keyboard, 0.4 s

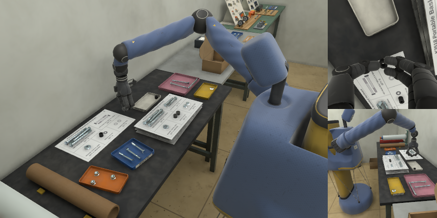R -239 826 1270, 0 100 0, 55 1 -83, 8, tips 0 -17 158, 15 13 160, -15 15 161. Base. Camera 881, -1 55 83, 100 2 0

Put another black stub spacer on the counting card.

> a48 f2 s80 q16 x8
